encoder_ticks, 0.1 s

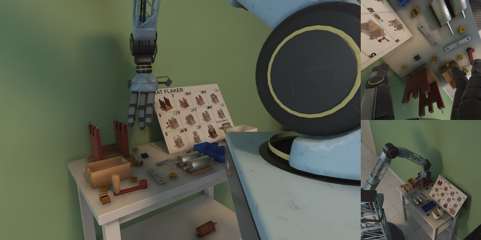R joints 47 36 -14 98 11 47 -157, 427 -581 967, 0 0 -100, -1 100 0, 152, tips 0 -93 176, 30 122 159, 0 90 178, -30 122 159. Torso joints 505. Base. Camera 217 295 1155, 9 -97 -22, -100 -8 -4
2585,2454,1885,3167,2177,2585,259,152,0,-93,176,30,122,159,0,90,178,-30,122,159,505,0,0,2048

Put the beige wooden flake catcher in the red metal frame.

2584,2448,1887,3178,2174,2580,254,152,0,-92,176,30,125,157,0,90,178,-30,125,157,505,0,0,2048
